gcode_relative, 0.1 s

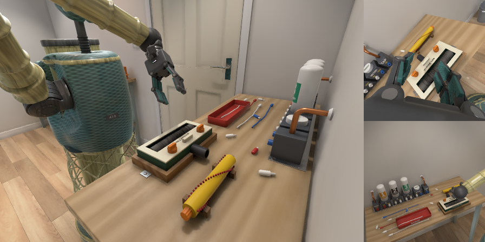R 566 61 188, 69 -22 -68, -68 -51 -53, 60. Camera 984 -297 335, -66 63 -41, 70 71 -3

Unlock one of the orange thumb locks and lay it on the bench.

G91 G1 X5.6 Y-10.3 Z-0.2 A3.5 B2.2 C-1.0 S59.0
